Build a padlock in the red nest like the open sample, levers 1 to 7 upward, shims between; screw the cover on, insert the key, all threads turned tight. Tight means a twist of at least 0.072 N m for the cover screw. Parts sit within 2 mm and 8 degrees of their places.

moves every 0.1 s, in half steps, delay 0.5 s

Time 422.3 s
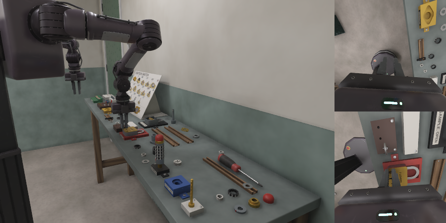C515 R445595524500600500598500520008e482489470 L360564598500600500599500512018e291479581

R500500497500616500500
R500498497500616500500
R500498497500616500500
R500500497500616500500e499506499
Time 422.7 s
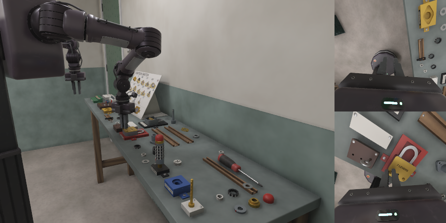C515 R445595524500600500576500436008e482494467 L360564598500600500599500512018e291478581

R500498497501618501500e499500501
R500498497501618501500e500492506
R500498497500616500500
R500498497500616500500e498500504
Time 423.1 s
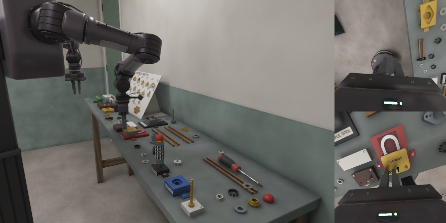C515 R445595524500600500509500400008e482499465 L360564598500600500599500512018e291478581

R500498497500616500500e500498503
R500498497500618500500e500496503
R500498497501618501510e500500500
R500498497501616501507
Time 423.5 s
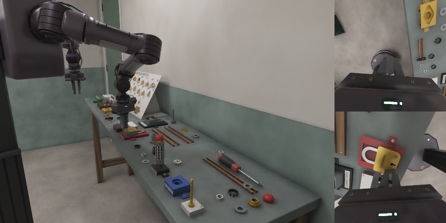C515 R445595524500600500421500439008e482500465 L360564598500600500599500512018e291478581

R500498497500608500500
R502500496500568500500
hold
hold
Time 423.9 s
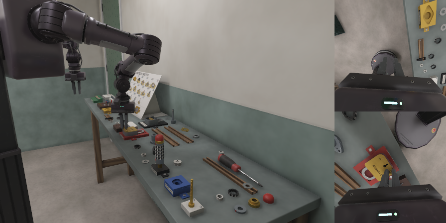C515 R445595524500600500403500524008e482500465 L360564598500600500599500512018e291478581

R499498499500500500500
hold
hold
hold
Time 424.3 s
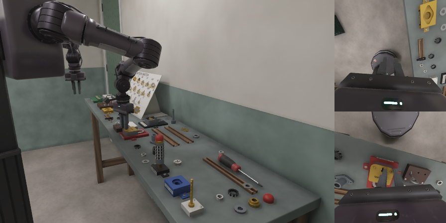C515 R445595523500600500428500569015e481503463 L360564598500600500599500512018e291478581

R500498497500452500500e503484509
R500498497500402500500
R501498499500386500500
R500500500500388500500e502474514
R499500499500386500500
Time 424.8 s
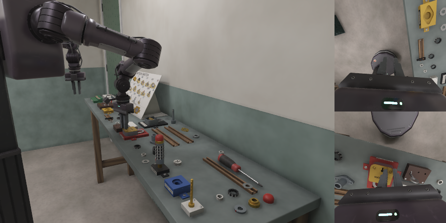C515 R445595524500600500428500569015e481503463 L360564598500600500599500512018e291478581

R500498497501386499500
R499498499500386500500e501472516
R499498499500386500500
R499498499500386500500
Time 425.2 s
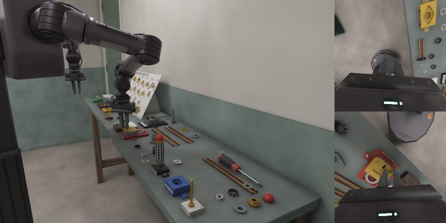C515 R445594524500600500402500518015e482499465 L360564598500600500599500512018e291478581

R499498499500386500500e495472521
R500500497500386500500
R500498497501386499500
R499498496501386499500e492468521
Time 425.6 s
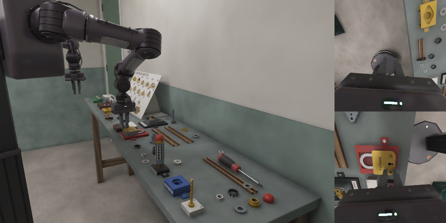C515 R445594524500600500430500428015e482492469 L360564598500600500599500512018e291478581

R500498497500386500500
R499498499500388500500
R500500497500388500500e496486510 Le507500504
R499500496500386500500e498490507
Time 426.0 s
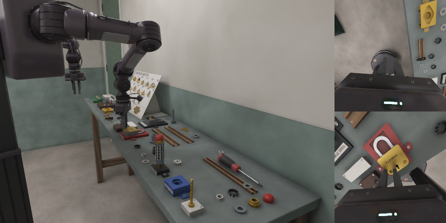C515 R445595524500600500499500400015e481487472 L360564598500600500599500512018e291478581

R500498497500386500500e499498501 Le506504503
R500498497500386500500e502506496 Le506500503
R502500496500386500500e500500500 Le507498504
R500500497500386500500e499500501 Le504498502
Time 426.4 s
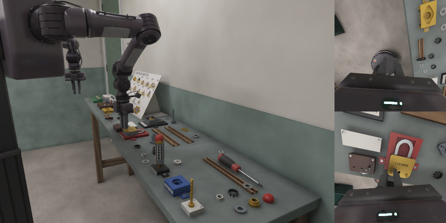C515 R444594524500600500576500435015e480480476 L360564598500600500599500512018e291478581

R500498497501386499500e500498503
R500498497500386500500e499500501 Le506496500
R500498497500386500500e501506499 Le507494504
R500500497500386500500
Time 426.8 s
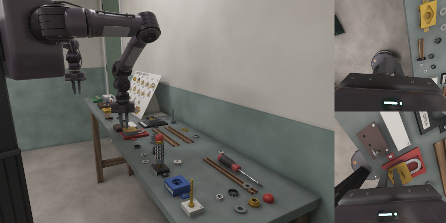C515 R444594524500600500596500527015e480480476 L360564598500600500599500512018e291479581

R500500497500394500485
R500498497500436500500
R500498497500478500500
hold
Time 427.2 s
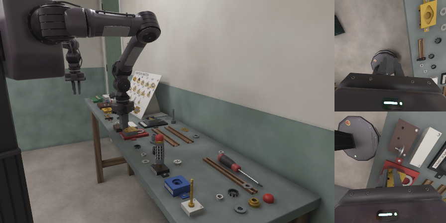C515 R444594524500600500541500591015e480480476 L360564598500600500599500512018e291478581

hold
hold
hold
hold
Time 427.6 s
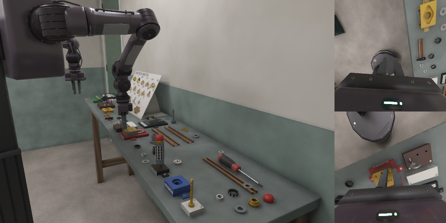C515 R445595524500600500482500598015e479477478 L360564598500600500599500512018e291478581

R500500500501550499500
R500500500501598499500
R501500499501612501500
R501500499501614501500
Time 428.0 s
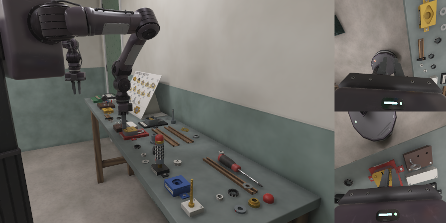C515 R444594524500600500480500598007e479476478 L360564598500600500599500512018e291478581

R500500497500616500500
R500500497500616500500
R500500497500614500500
R500500497501614499500
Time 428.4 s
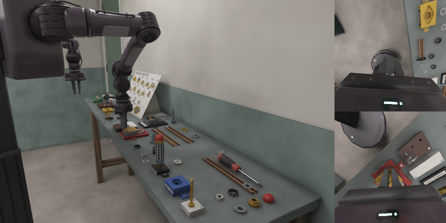C515 R444594524500600500527500596007e480480477 L360564598500600500599500512018e291478581

R500498497503614500500
R500498497501614501500
R500500497500614500500e499524490
R500498497500614500500
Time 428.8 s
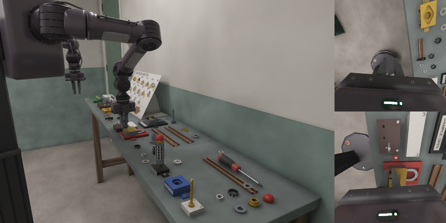C515 R445594524500600500591500541007e481487472 L360564598500600500599500512018e291478581

R499498499500614500500
R499498499501614501500
R499498499501612501500e499510496
R499498499501612501500e500498503
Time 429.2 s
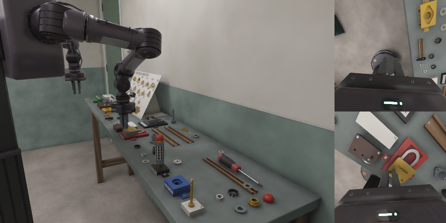C515 R445594524500600500590500456007e482494468 L360564598500600500599500512018e291478581

R499498499500614500500
R499498499500614500500e500498503
R499498499501614501500e500496503
R499498499501614501500e500496503
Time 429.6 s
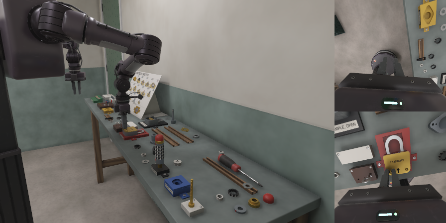C515 R445594524500600500524500403007e481500465 L360564598500600500599500512018e291478581

R499498499500616500500
R500498497500616500500e498498504
R500498497501614501500
R500500497501614501510e499504499
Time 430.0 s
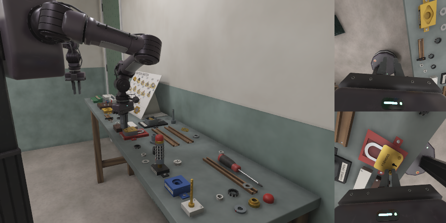C515 R445594524500600500442500419007e481500465 L360564598500600500599500512018e291478581

R499500496500614500507
R499498496500606500500e497512497
R499500496501566501500
R499500499500524500500
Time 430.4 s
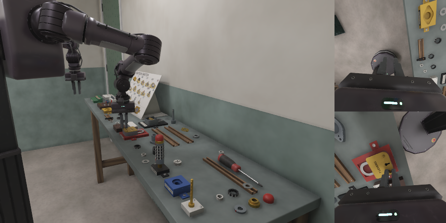C515 R445594524500600500400500492008e481500465 L360564598500600500599500512018e291478581

hold
hold
hold
hold
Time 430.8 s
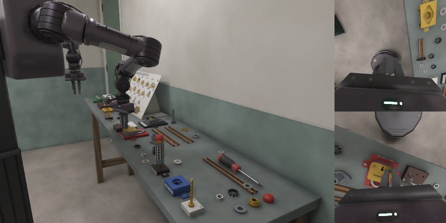C515 R445594524500600501426500568007e481502464 L360564598500600500599500512018e291478581

hold
hold
hold
R500498494
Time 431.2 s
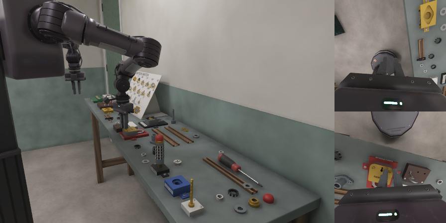C515 R444595524500600500428500569015e481502464 L360564598500600500599500512018e291478581

hold
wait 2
R500498497500464500500
R500498497500428500500
R499498496500418500500
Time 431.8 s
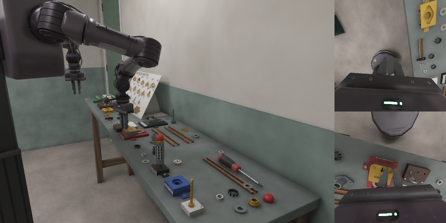C515 R444594524500600500428500569015e481502464 L360564598500600500599500512018e291478581

R499500496500418500500
R502500496500416500500e504476510
R502498496500422500485
R500498497500452500500
hold
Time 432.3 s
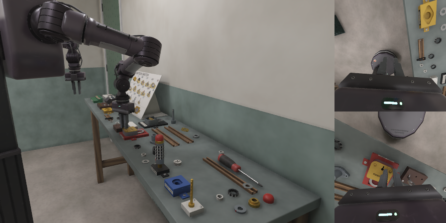C515 R444594524500600500409500540015e481500465 L360564598500600500599500512018e291478581

hold
hold
hold
hold
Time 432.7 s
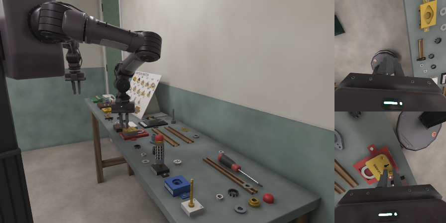C515 R445594523500600500401500487015e482497466 L360564598500600500599500512018e291478581

hold
R499498499501536501500
R499498499501570501500
R500498497500582500500
R500498497500584500510
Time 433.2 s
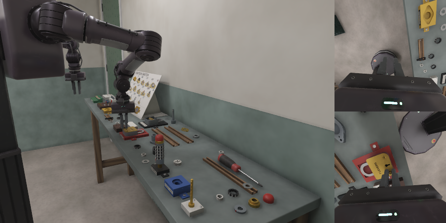C515 R445595523500600500402500481008e482497466 L360564598500600500599500512018e291478581

R501498499500584500507e497514494
R503498497500578500500
R502498496500548500500
R499500496500516500500
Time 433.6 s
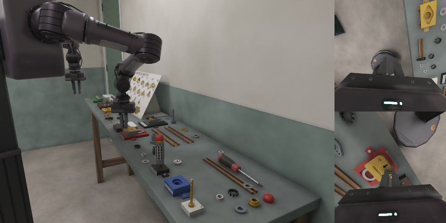C515 R445594523500600500401500515007e482499465 L360564598500600500599500512018e291478581

R500500497
hold
hold
hold
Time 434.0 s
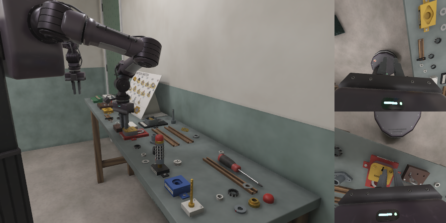C515 R445594523500600500427500568017e481503463 L360564598500600500599500512018e291478581

R500482497
R499466499e507472507
R496466504501496501500e508456517
R494472508500486500500e504456524
R494478508500466500500e499460525
R494484508500446500500e497472523
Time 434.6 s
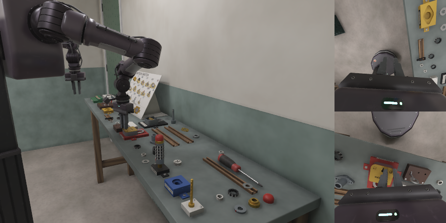C515 R445594523500600500428500569014e481503463 L360564598500600500599500512018e291478581

R491488511500428500500e494476525
R493490513500418500500
R491490514500416500500
R491492514500420500500
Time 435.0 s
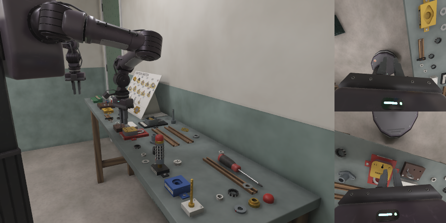C515 R444588525500600500424500565014e482495466 L360564598500600500599500512018e291478581

R493494513501432499500
R494494511501444499500
R493496510500458500500e491486520
R493496510500474500500
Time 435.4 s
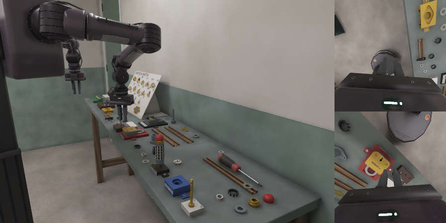C515 R442585528500600500402500519014e482489471 L360564598500600500599500512018e291478581

R488494519500488500500
R484494526500496500500
R485494525
R490494515
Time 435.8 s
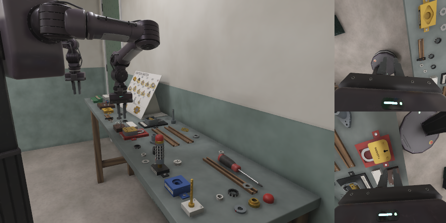C515 R441584531500600500406501467014e480486475 L360564598500600500599500512018e291478581

R496496504
hold
hold
hold
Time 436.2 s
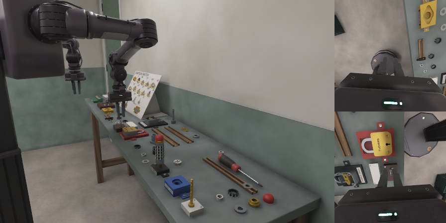C515 R438583537500600500411500455014e476485481 L360564598500600500599500512018e291478581

hold
hold
hold
hold
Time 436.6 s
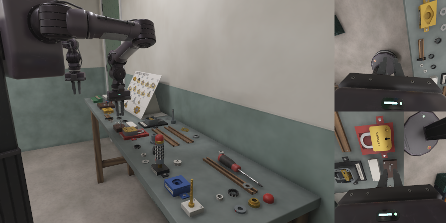C515 R437582538500600500411500455014e476485482 L360564598500600500599500512018e291478581

R502514496500502500500
R503530494
R502534496501502499500
R500530497
R500522497
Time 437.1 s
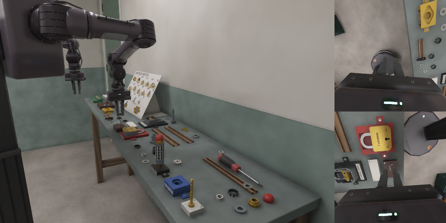C515 R437582538500600500411500455014e476485482 L360564598500600500599500512018e291478581

R500514497
hold
hold
hold
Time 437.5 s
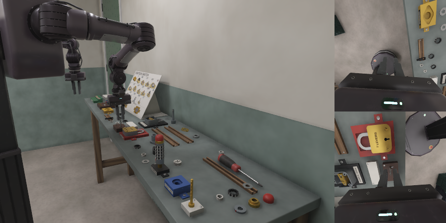C515 R437589538501600500410501457014e475488482 L360564598500600500599500512018e291478581

R500498497500500500485
hold
hold
hold
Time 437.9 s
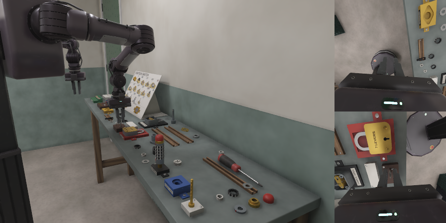C515 R437591538501600501410501457014e475490483 L360564598500600500599500512018e291478581

hold
hold
hold
hold
R500482497
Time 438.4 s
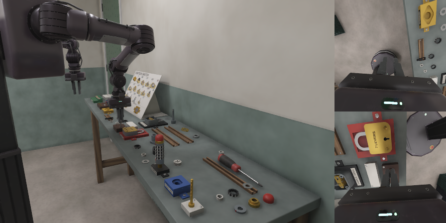C515 R437591538501600500410501456003e475490483 L360564598500600500599500512018e291478581

R500462497
R500438497e509466495
R500420497e509450495
R502414496e506432497
R504420490e503422494
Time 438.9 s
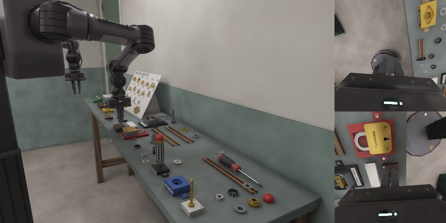C515 R437591538501600500410501456003e475490483 L360564598500600500599500512018e291478581

R511436476e505432485
R518452464e519462462
R528472448500500503500
R536492436500498503500
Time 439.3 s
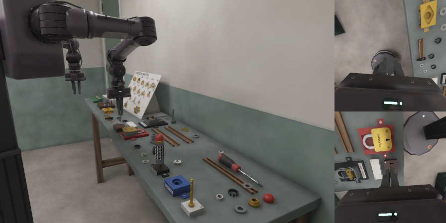C515 R438574538501600501410501457003e477478481 L360564598500600500599500512018e291478581

R536510439
R528526448
R516544465
R509558480
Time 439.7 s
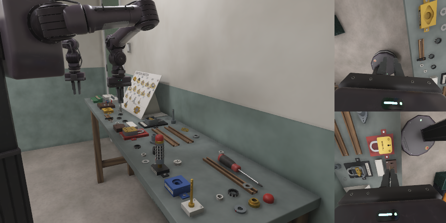C515 R441563531500600501410501456003e481469473 L360564598500600500599500512018e291478581

R504558490499498499500
R502550496
R500536497
R500520497
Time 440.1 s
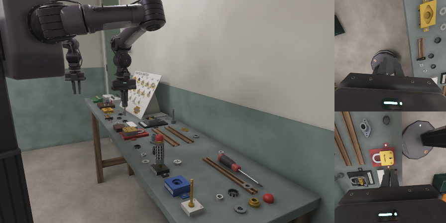C515 R448569520500600501410500456003e485472462 L360564597500600500599500512018e291478581

R500508497
hold
hold
hold
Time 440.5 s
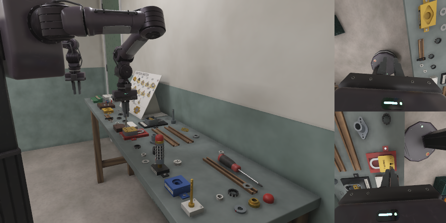C515 R448579519500600500411500455003e485477464 L360564598500600500599500512018e291478581

hold
hold
hold
hold
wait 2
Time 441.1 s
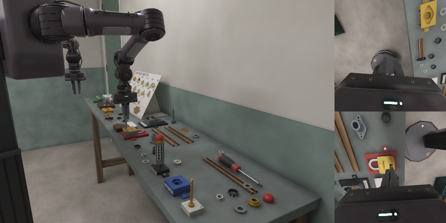C515 R448581519500600500411500455003e485479464 L360564598500600500599500512018e291478581

R500508494501502501500e499498501
R500516492
R500514492500502500500
R500512494
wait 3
R500506494
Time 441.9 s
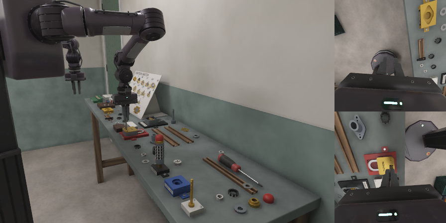C515 R448583518500600500410500456003e485479464 L360564598500600500599500512018e291478581

R499498496
R500492494
R502488496
hold
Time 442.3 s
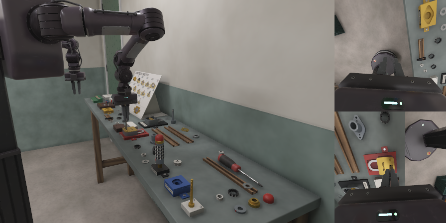C515 R448583518500600501410500456003e485479464 L360564598500600500599500512018e291478581

hold
hold
hold
hold
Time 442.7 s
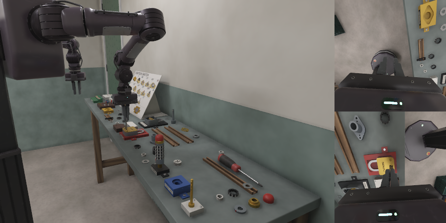C515 R448582518500600500410500456003e485478463 L360564598500600500599500512018e291478581

hold
R499498496
hold
hold
hold
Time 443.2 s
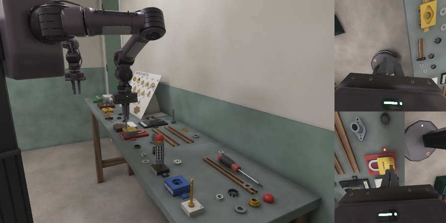C515 R448581518500600500410500456003e485478463 L360564598500600500599500512018e291478581

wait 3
R500508497
R499516499
R499516499
R500510497
hold
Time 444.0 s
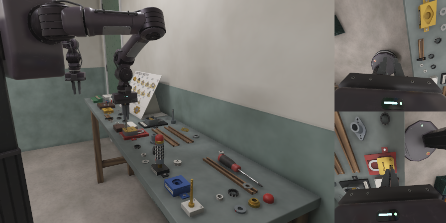C515 R448581518500600500410500456003e485478463 L360564598500600500599500512018e291478581

hold
hold
R501508499
R501516499
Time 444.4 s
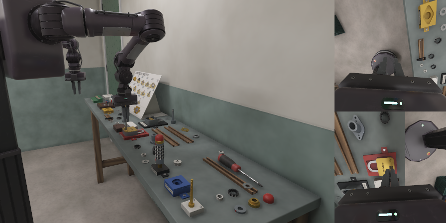C515 R448584518500600500410500456003e485480464 L360564598500600500599500512018e291478581

R500520497
R500518497
R500512497
R500506497
R500504497
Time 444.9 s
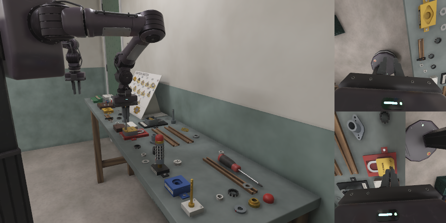C515 R448586518500600500410500456003e485481464 L360564598500600500599500512018e291478581

hold
hold
R500500497500500500511
hold
